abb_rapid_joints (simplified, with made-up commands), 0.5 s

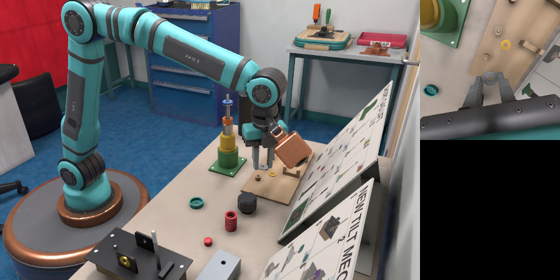R joints 15 14 95 0 71 55, 764 -185 84, 0 0 -100, 94 34 0, 29. Camera 781 -970 606, -18 85 -50, 98 19 -3
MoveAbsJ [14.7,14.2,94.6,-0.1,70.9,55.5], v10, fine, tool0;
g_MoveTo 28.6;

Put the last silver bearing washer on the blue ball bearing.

MoveAbsJ [12.7,8.0,89.9,0.0,82.0,36.7], v300, fine, tool0;
g_MoveTo 19.0;
